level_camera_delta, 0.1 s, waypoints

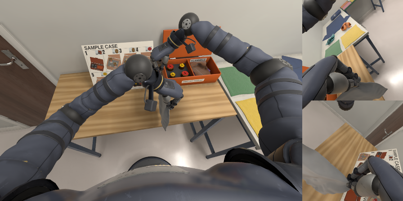R 39 416 433, 1 100 0, -99 1 -15, 0, tips 16 44 124, 25 49 125, 6 45 124, -10 43 56, -22 42 51. L 74 414 236, 1 100 1, -99 1 -13, 0, tips 18 -44 125, 26 -50 126, 6 -45 125, -10 -43 56, -22 -42 51. Base. Head -8 58. Camera 1526, 0 85 53, 100 0 0

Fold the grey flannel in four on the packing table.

R494521501500500502500t505539475i491479489m498482487r500500500l501498501 L494520502500500501501t504455473i489523488m498518486r500500500l501501501 B499500500 E500497
